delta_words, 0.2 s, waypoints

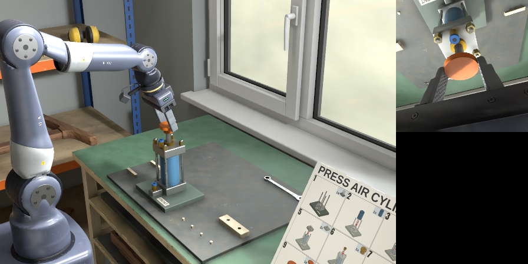R -98 581 1383, 28 94 19, -56 0 83, 50. Base. Camera 826, -1 40 92, 100 2 0

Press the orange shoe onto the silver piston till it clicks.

R down 9 tipaway 0 close 9 B500500500
